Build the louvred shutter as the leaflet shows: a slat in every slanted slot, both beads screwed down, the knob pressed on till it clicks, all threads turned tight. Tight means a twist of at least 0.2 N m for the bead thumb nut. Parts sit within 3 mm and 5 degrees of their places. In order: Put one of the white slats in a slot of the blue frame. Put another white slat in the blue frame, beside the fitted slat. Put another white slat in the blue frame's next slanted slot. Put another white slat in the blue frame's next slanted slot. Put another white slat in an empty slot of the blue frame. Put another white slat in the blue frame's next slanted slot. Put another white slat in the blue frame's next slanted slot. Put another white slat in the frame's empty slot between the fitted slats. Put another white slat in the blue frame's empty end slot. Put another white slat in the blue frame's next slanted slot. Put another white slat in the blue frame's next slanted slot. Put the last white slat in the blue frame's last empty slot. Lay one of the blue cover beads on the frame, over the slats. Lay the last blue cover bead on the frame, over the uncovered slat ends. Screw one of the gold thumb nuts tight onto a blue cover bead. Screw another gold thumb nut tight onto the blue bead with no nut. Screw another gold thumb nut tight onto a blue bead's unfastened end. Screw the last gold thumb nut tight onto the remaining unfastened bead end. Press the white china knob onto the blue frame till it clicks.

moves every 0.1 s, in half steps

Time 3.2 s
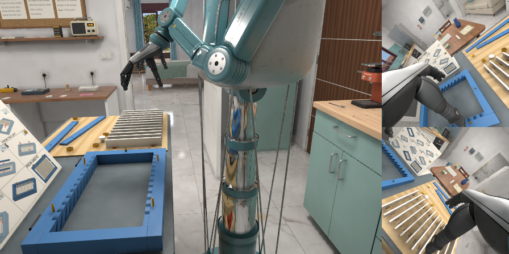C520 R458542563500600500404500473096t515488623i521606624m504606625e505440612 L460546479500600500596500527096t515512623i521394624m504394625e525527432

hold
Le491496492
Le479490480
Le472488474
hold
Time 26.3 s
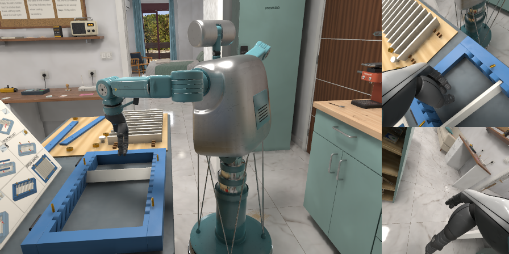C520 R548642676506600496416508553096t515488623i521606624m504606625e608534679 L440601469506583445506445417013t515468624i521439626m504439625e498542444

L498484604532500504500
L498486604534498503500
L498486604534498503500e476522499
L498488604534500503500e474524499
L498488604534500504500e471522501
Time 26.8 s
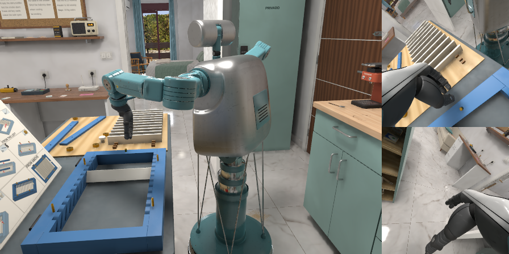C520 R548642676506600496416508553096t515488623i521606624m504606625e608534679 L439598497503596472507472404013t515468624i521439626m504439625e492547444

L498488604534500504500
L499494602532500502500
L498502597532500502500
L499516581526498503500
L498536553518498503500
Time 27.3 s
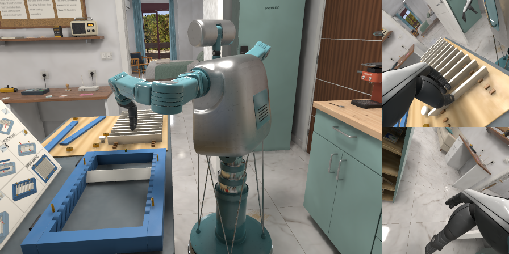C520 R548642676507600496416508553096t515488623i521606624m504606625e608534679 L439599522501600497508497400013t515468624i521439626m504439625e484550445

L499538526510500502500
L500522508
L500506502502500500500
hold
hold
hold
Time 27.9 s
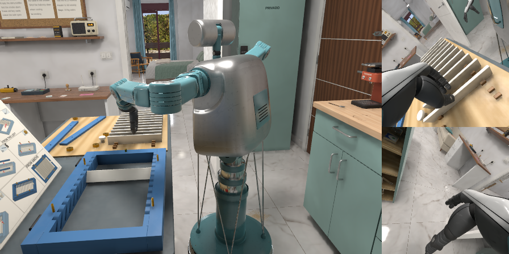C520 R548642676506600496416508553096t515488623i521606624m504606625e608534679 L438603524500600500508500400013t515468624i521439626m504439625e482550445

L500514498
L500528498t500497500i500505499m500502500
L500530500t500495500i500507499m500504500
L500524500t500495500
L500512500t500495500i500505500m500504500
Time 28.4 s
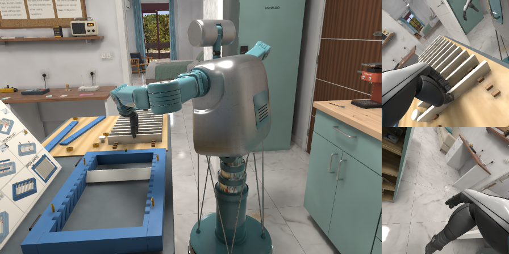C520 R548642676506600496416508553096t515488623i521606624m504606625e608534679 L438608524500600500508500400006t515465625i521444625m504443625e482550445

Lt500500499i500499500m500504500
Lt500500499m500505500
Lt500494498i500504498m500500499
Lt501487497i500508498m500501499
L500496500t502481494i500511496m500503497
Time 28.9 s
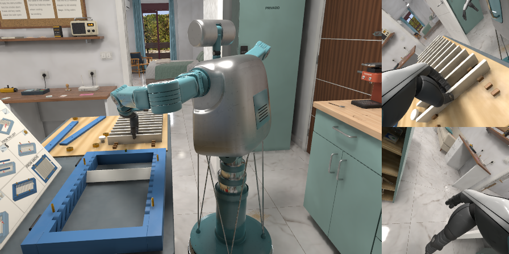C520 R548642676506600496416508553096t515488623i521606624m504606625e608534679 L438609524500600500508500400004t515464624i521445625m504444625e482550445

L500476500i499511496
L498450498m501505497e506506499
L499424484494500499500e509506498
L501414464484500499500e504502501
L500434439474500499500m500505498
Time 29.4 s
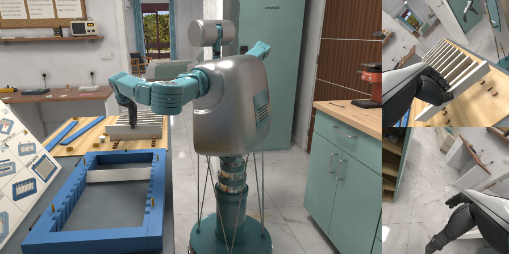C520 R548642676506600496416508553096t515488623i521606624m504606625e608534679 L438594520500600495508495400003t515462624i521445625m505444625e484550445

L499464420466502497500
L501486411462502497500
L501498409460500496500
L499502408460500496500
L499504408460502496500
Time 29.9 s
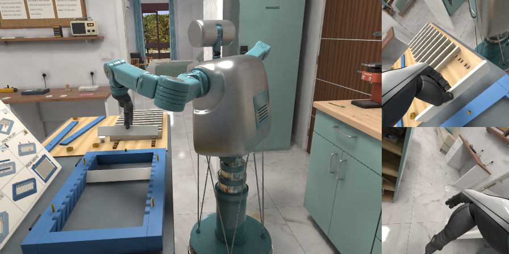C520 R548642676506600496416508553096t515488623i521606624m504606625e608534679 L439590497502593463507463407003t515462624i521445625m504444625e487547444

L500510406460502496500e515488499
L501516409462500497500e519490498
L502530415472500499500e527490499
L502540427482502499500e531492498
L503542443490500500500
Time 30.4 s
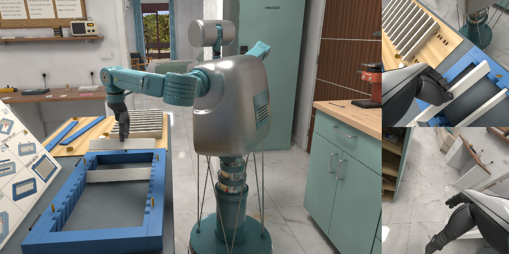C520 R548642676506600496416508553096t515488623i521606624m504606625e608534679 L439595473504580440505439421003t515462624i521445625m504444625e494544444

L501536462
L501520482498500500500
L501506494
hold
hold
L498504498500498498500
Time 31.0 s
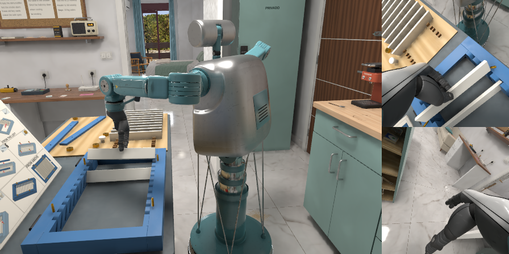C520 R548642676506600496416508553096t515488623i521606624m504606625e608534679 L439600468504578438505438422003t515462624i521445625m504444625e496544444

L499508494499496496500
L500512490499496496500
L500514490
L502510492
L501508496
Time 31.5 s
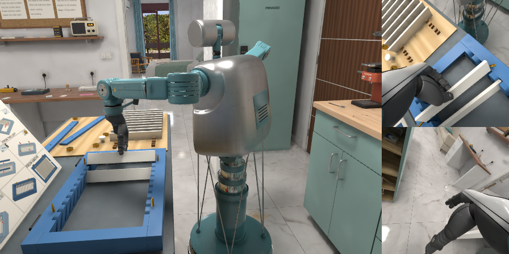C520 R548642676506600496416508553096t515488623i521606624m504606625e608534679 L439603466507578438505437422003t515462624i521445625m504444625e496543444

L500506498
L501508496
L500508492t502485495i499512495
L500508490
L501506494
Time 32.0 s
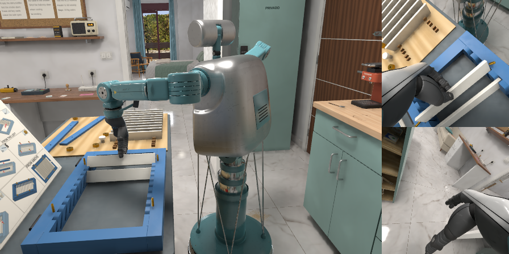C520 R548642676506600496416508553096t515488623i521606624m504606625e608534679 L440605464507578438506437422003t515463624i520445625m504444625e497543444

hold
hold
hold
L500502498
L499508494498500498500
L500516488
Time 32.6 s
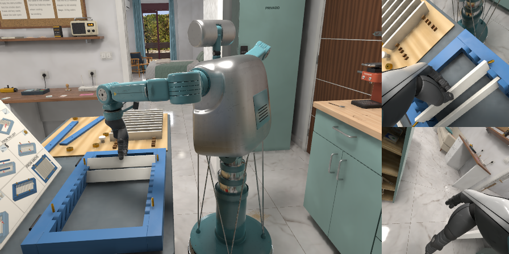C520 R548642676506600496416508553096t515488623i521606624m504606625e608534679 L440606463508577437505437423003t515463624i520445625m504444625e496543444

L501522482t501488497i500509497m500503499
L502524480t500496499i500503499m500501500
L502522480t500501500i500499500m500499500
L500512488i500499500m500499500
Lt500502500i500498500m500498500
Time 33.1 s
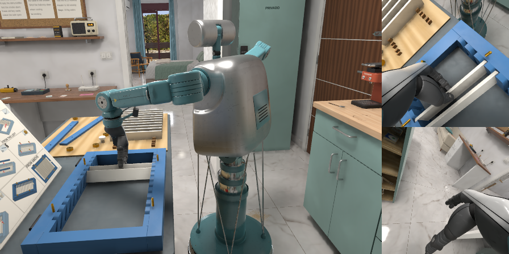C520 R548642676506600496416508553096t515488623i521606624m504606625e608534679 L440611459508577437505437423006t515465625i520443626m504443625e497543444

L500500500i500498500m500497500
Lt500503500i500497500m500497500
hold
Li500498500
hold
L498490508t501500500i501499500e500510498
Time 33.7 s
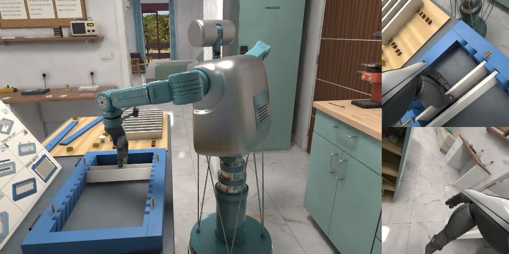C520 R548642676506600496416508553096t515488623i521606624m504606625e608534679 L440611459508577437505437423013t515468625i520440626m504440625e498543444

L497472524e494506499
L495458548506500501500
L495454577512500500500
L496462595520500502500
L497474601528500503500m500499500
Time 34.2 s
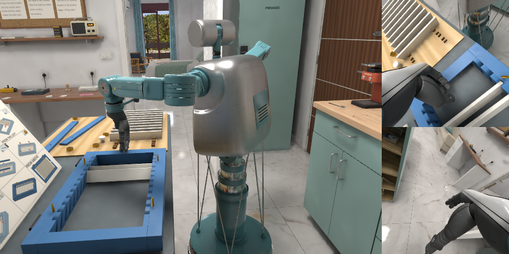C520 R548642676507600496416508553096t515488623i521606624m504606625e608534679 L439601477506584446506445416013t515468625i521439626m504440625e493545444

L498484606532498504500e473520501
L498488607532500504500e467524502
L498488606532500504500
L498486606534500503500
L498486606534500503500
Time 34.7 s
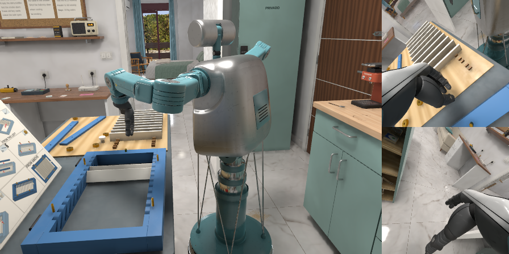C520 R548642676506600496416508553096t515488623i521606624m504606625e608534679 L438598506504596472507472404013t515468625i521439626m504439625e485549445

L498488607534498504500
L498494606532498504500
L499500602532500504500
L498514583528500503500
L498534555518500501500
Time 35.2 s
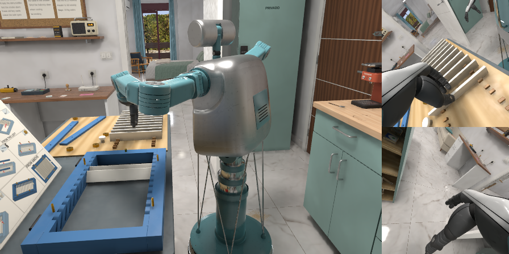C520 R548642676507600496416508553096t515488623i521606624m504606625e608534679 L438598532501600497508497400013t515468625i521439626m504439625e474551448

L499538528510500502500
L500522510
hold
hold
L498514500
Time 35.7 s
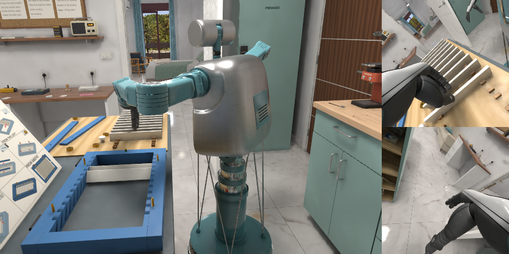C520 R548642676506600496416508553096t515488623i521606624m504606625e608534679 L438603534500600500508500400013t515468625i521439626m504439625e472551448

L498528500t500496500i500504500m500503500
L500530500t500493500i500506500m500505500
L500524500i500506500m500505500
Lt500494500i500506500m500505500
L500504498t500497499i500503499m500501500
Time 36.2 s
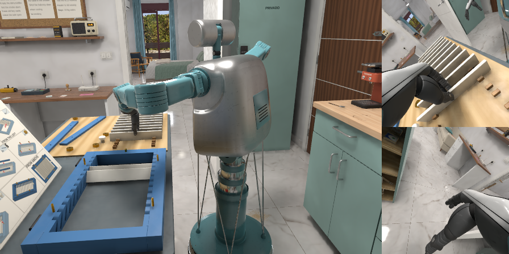C520 R548642676506600496416508553096t515488623i521606624m504606625e608534679 L438608534500600500508500400005t515464626i521444627m504444626e472551448

Lt500491497i499506498m500502499
L500502500t501485494i499509496m500503498
Lt502481493i499511495m500505497
L500496500
L500474500i499512496e505508497
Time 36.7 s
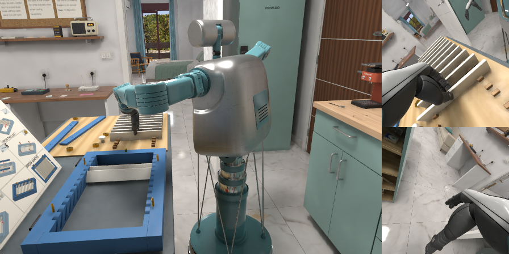C520 R548642676506600496416508553096t515488623i521606624m504606625e608534679 L438608534500600500508500400003t515462625i521444626m504444625e472551448

L498448498i499512496
L499424482494500499500
L501416462484500497500
L500436437474500497500
L500466416464502497500
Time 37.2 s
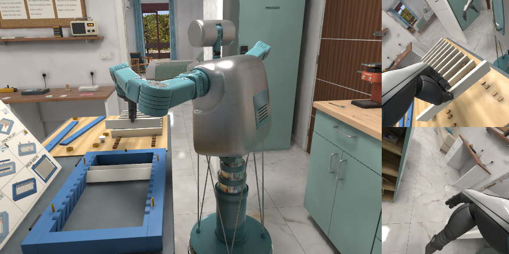C520 R548642676506600496416508553096t515488623i521606624m504606625e608534679 L438590524501599486508486401003t515462625i521445626m504444625e474551448

L500488406460502496500
L500498404460500496500
L500502404460500496500e515500495
L502504405460500496500e517498495
L501508402460500496500e524492492
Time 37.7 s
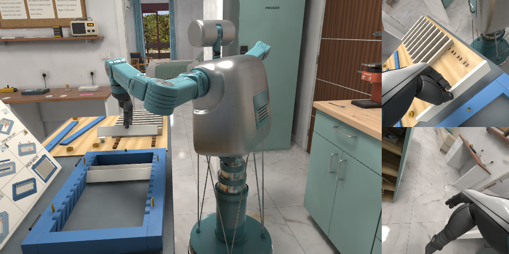C520 R548642676506600496416508553096t515488623i521606624m504606625e608534679 L438590497503588453507453412003t515462625i521445626m504444625e479550446

L500514404464502497500
L503528413472502497500
L504542425480500498500
L503542443
L501536464
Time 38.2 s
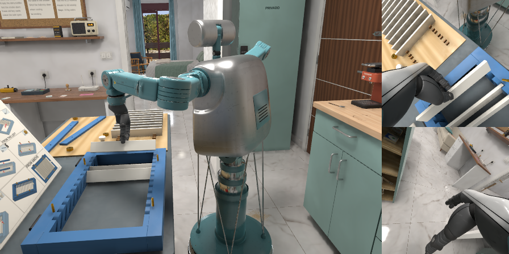C520 R548642676506600496416508553096t515488623i521606624m504606625e608534679 L439598477505579438505438422003t515462625i521445626m504444625e489547444

L501522482
hold
L500500500
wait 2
L501502496498498500500
L502506492498496498500
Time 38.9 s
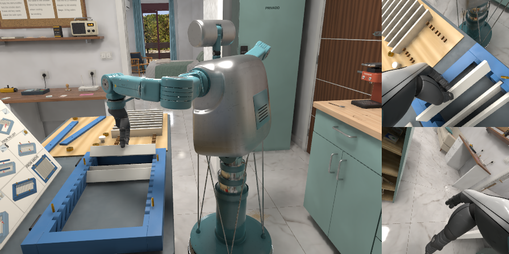C520 R548642676506600496416508553096t515488623i521606624m504606625e608534679 L439600475505578438506437422003t515462625i521445626m504444625e491547444

L500512488
L500514488
L502512492
L500508498
L500506498
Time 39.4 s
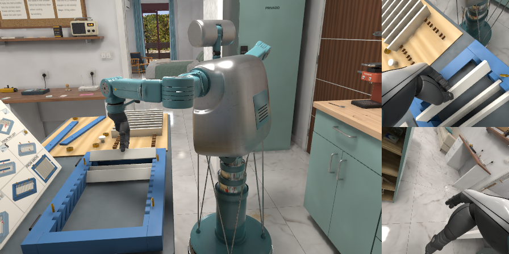C520 R548642676506600496416508553096t515488623i521606624m504606625e608534679 L439603473506578438506437422003t515462625i521445626m504444625e492546444

L499506494e504506499
L500508492e507510497
L502508492e506504499
L501506494
hold
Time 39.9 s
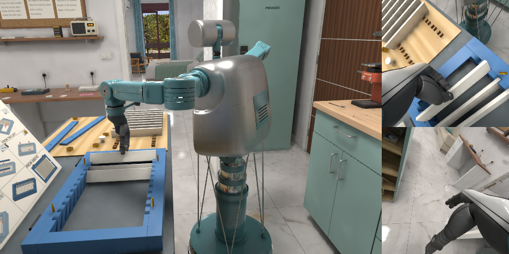C520 R548642676506600496416508553096t515488623i521606624m504606625e608534679 L439605472506578438506437422003t515462625i521445626m504444625e493547444

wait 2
L500502498t501491497i499507497m500503499
L500504498t500499500i500501500m500501500
Lt500501500i500499500m500499500
L500500498t500501500i500498500m500498500
Lt500502500i500498500m500497500
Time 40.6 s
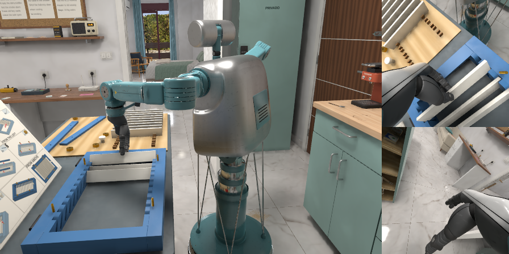C520 R548642676506600496416508553096t515488623i521606624m504606625e608534678 L439605471506578438506437422006t515464625i521443626m504442625e493547444

L500500500t500502500i500497500m500497500
Lt500504500i500495500m500496500
Lt500502499i500497499m500499500
hold
L499494504m501499500
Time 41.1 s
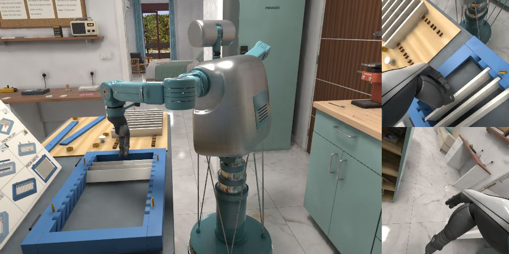C520 R548642676506600496416508553096t515488623i521606624m504606625e608534678 L439605471506578438506437422013t515467624i521439625m504440625e493547444

L499478518
L497464538504500501500
L494458564510500502500i500501500
L490462586518500501500
L487478597524500503500
